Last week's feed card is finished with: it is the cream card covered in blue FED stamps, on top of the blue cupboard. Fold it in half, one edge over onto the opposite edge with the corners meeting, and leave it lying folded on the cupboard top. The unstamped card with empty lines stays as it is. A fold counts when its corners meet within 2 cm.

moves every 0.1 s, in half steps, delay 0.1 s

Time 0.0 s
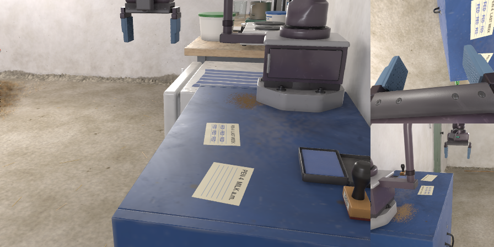C522 R475534458500600500598500479094e533445484

hold
R506504498500506500500
R515508495500516500500
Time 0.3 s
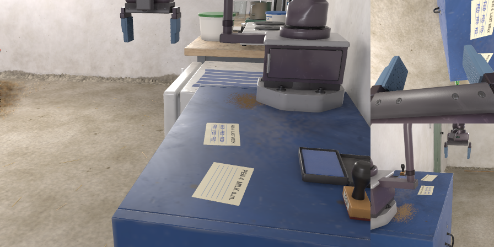C522 R476535457500600500597500477094e533445484

R527516491500526500500
R535524486500534500500
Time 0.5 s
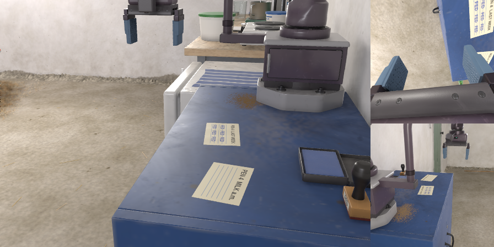C522 R478536457500600500595500468094e534444483

R545530483500538500500
R547532482500538500500
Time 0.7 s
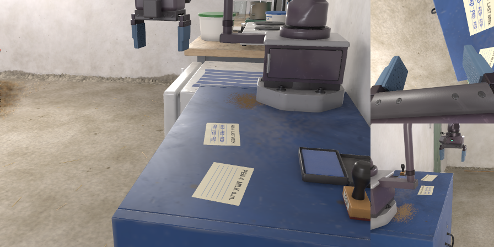C522 R483539455500600500589500455094e536444481

R549532482500538500500
R547534482500538500500
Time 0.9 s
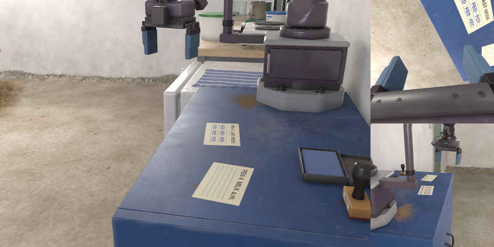C522 R488543453500600500582500443094e538444479

R547536482500538500500
R547538482500538500500
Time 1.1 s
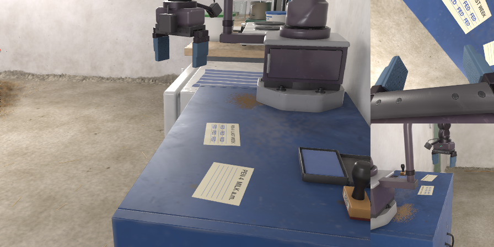C522 R493547451500600500573500431094e539444476

R543538484500538500500
R543538484500538500500
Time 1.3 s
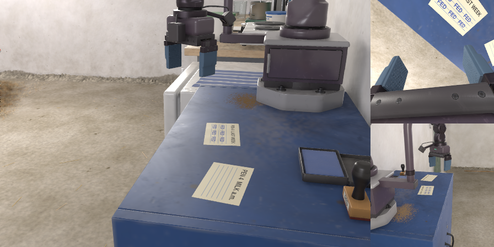C522 R498551449499600500562500422094e540445473

R542540486500536500500
R541542484499536498500
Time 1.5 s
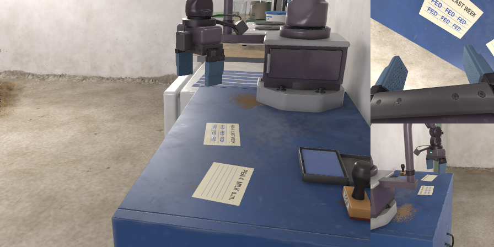C522 R503556447499600500551501414094e541446470

R537546486499538498500
R536548488500538500500
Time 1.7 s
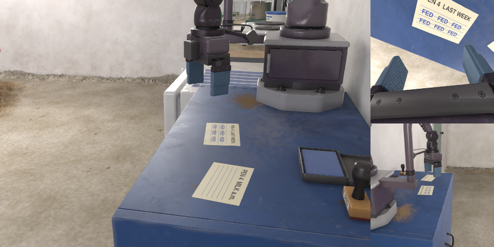C522 R507561446500600500538500407094e542449466

R532550489500538500500
R528552489500538500500
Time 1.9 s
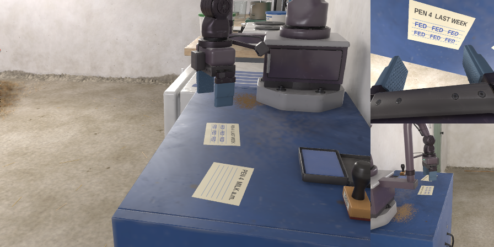C522 R511566445500600500524500403094e542451463

R522550491500536500500
R515548495500536500500
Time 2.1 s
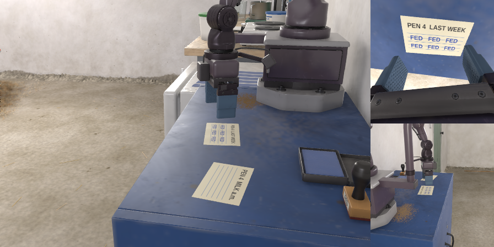C522 R513572444500600500510500400094e541455459

R510540497500534500500
R504528499500526500500
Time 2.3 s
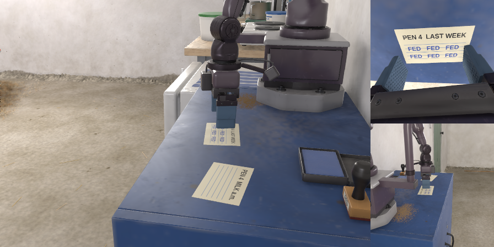C522 R514576443500600501497501400094e540459456

R501514497500516500500
hold
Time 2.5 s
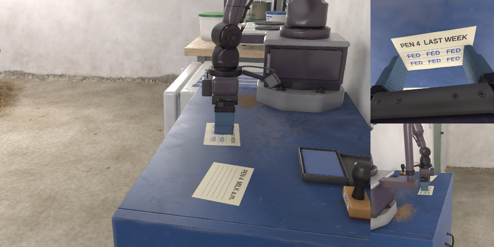C522 R514578443500600501490501401094e540460455

R500500500
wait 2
R498506501498500501500
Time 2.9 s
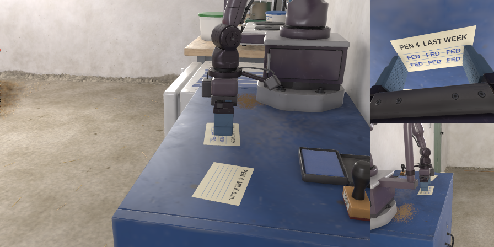C522 R514578443500600501489501401094e540460455

R496518501
R498522501
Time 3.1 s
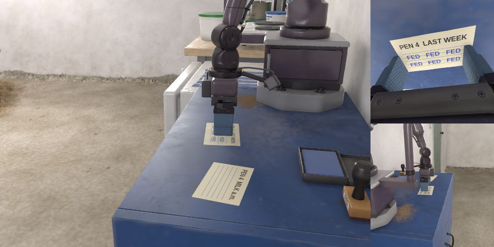C522 R514579443500600500489500401094e538461455

R497520499
R500512500500498500500
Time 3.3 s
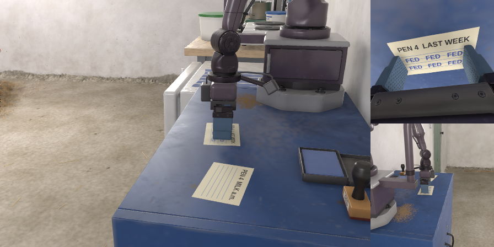C522 R514582443500600500489500401094e537463455

R500504500
hold
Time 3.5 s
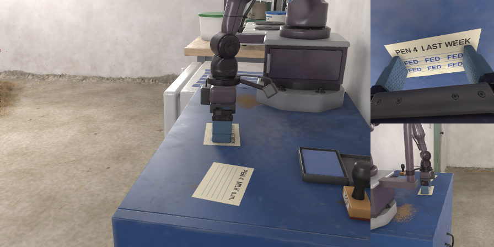C522 R514582443500600500490500401094e537463455

R500504500500500500478
hold
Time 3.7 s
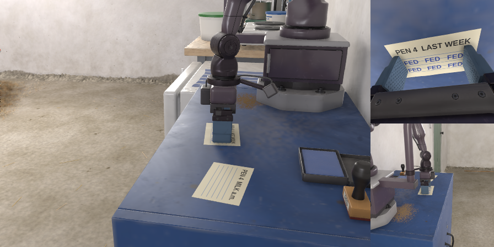C522 R514582443500600500490500401093e537463455

hold
hold
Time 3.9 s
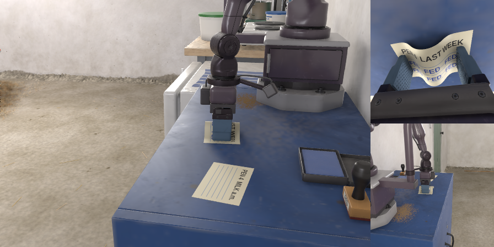C522 R514582443500600500490500401072e537463455

R502504499500500500493
R502500499
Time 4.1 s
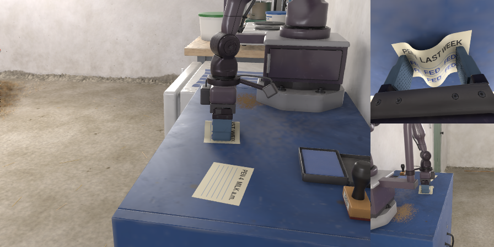C522 R514582443500600500490500401066e537463455

R501492502500500500493
R500488500
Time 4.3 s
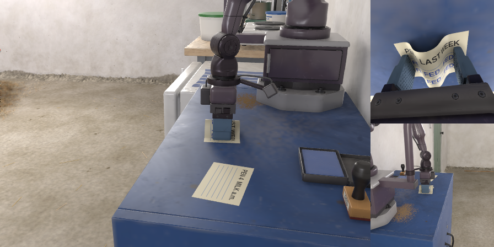C522 R514582443500600500490500401059e537463455

R500486500500500500490
R500488500
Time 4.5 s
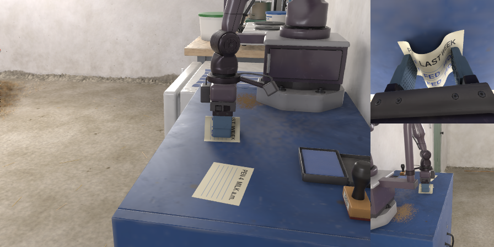C522 R514581443500600500490500401049e538462455

R500488500500500500490
R500488500498500501490
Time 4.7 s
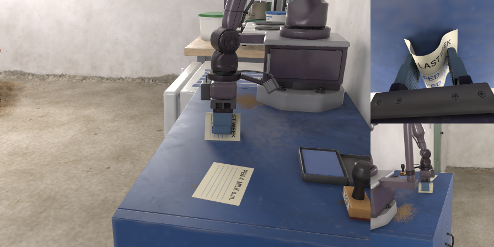C522 R514579443500600500490500401039e539461455

R500488500500500500490
R500490500500500500490
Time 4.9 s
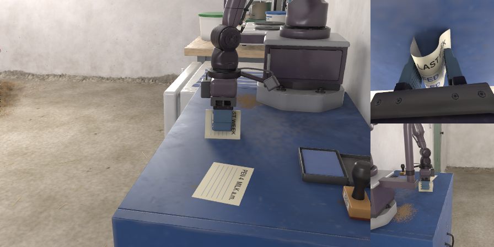C522 R514578443500600499490499401029e539460456

R500492500500500500495
hold
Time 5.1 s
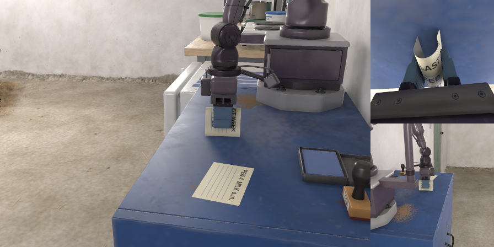C522 R514577443500600499490499401024e540459456

R500498500
R500500500500500500489
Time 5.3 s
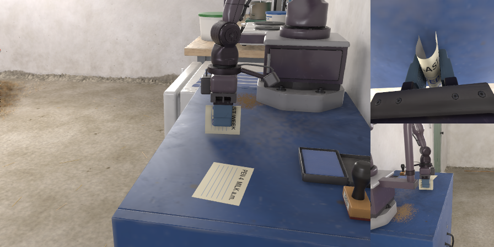C522 R514577443500600500490500401024e540459456

hold
R500500500
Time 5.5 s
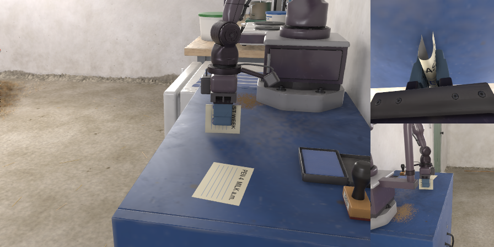C522 R514577443500600500490499401013e540459456

R500498500500500500494
R500498500500500500494
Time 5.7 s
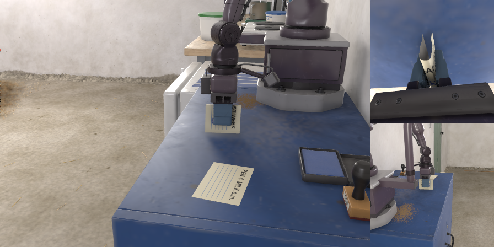C522 R514577443500600500490499401009e540459456

hold
hold
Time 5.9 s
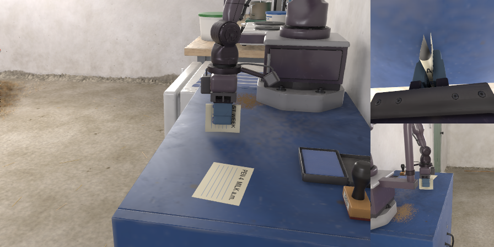C522 R514576443500600499490499401006e540459456

hold
hold
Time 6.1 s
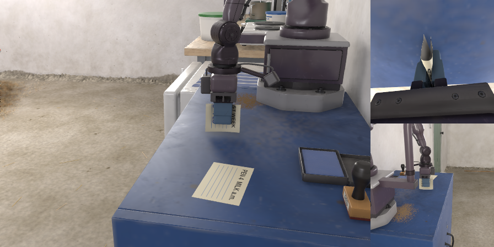C522 R514576443500600499490499401004e540459456

R500500500500500500495
hold
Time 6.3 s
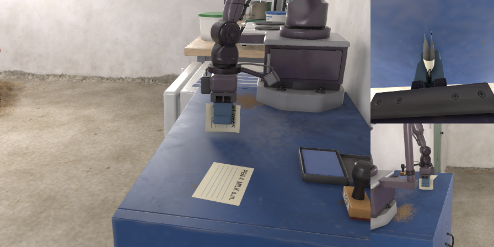C522 R514576443500600500490499401002e540459456

R500500500502500499500
R499502498508500499500
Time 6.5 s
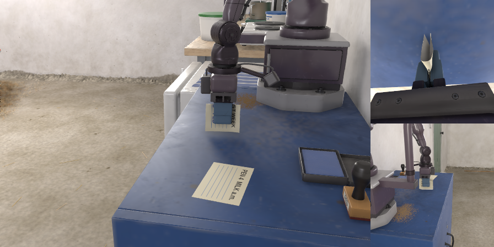C522 R514576443500600500490500401002e540459456

R499502496518500498500
R500502494528500497500
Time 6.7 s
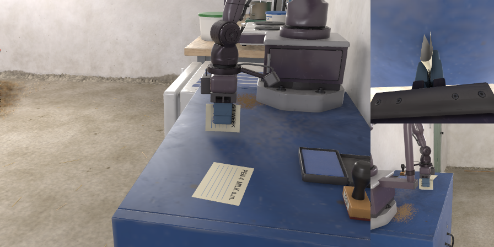C522 R514577443500600504490504401002e544461453

R500502494535500497500
R500502494539500498500
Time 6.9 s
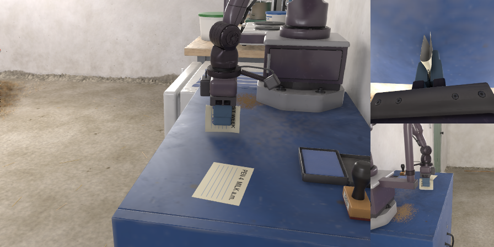C522 R514577442502599516490516402002e549465447

R498504494539500498500
R498504494539500496500
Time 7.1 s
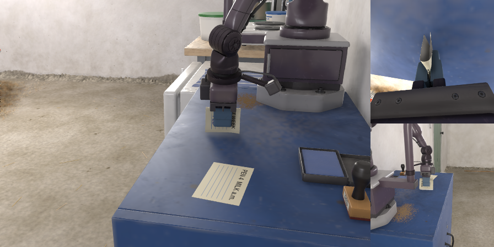C522 R514577441503595530490530405002e553471442

R500506494537500496500
R501506496535500497500
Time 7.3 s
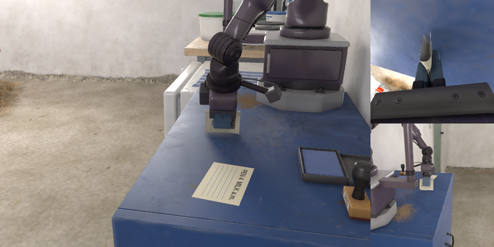C522 R513577441504590543491544410002e555477438

R499506498528500497514
R499502504516500499500
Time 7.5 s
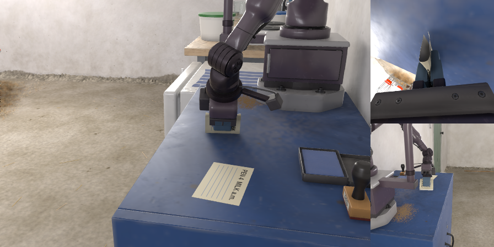C522 R514578440505584554491555417002e556482436

R501496508506500498528
R502494508
